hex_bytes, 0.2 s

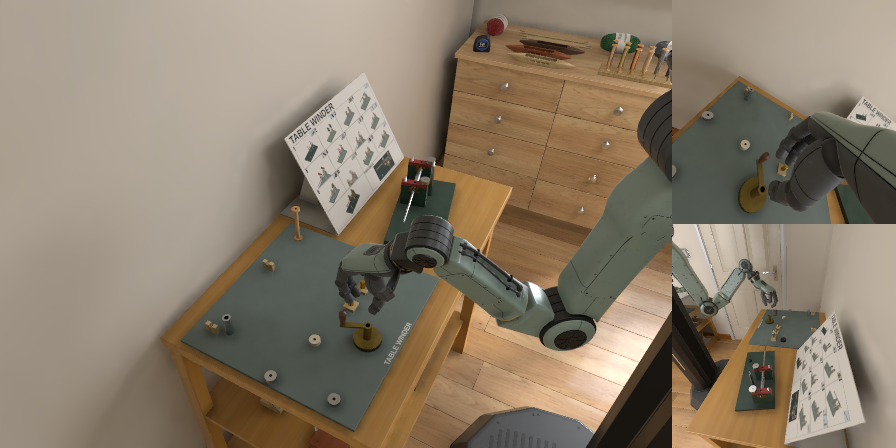R 38 829 701, 0 100 1, -74 0 67, 35, tips 20 29 148, 31 83 150, 8 83 149, -13 48 79. Base. Camera 976, -1 66 75, 100 2 0

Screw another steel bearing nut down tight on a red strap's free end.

A4371E8D87F580E78FB23800800800800800800800800800800800800800800800
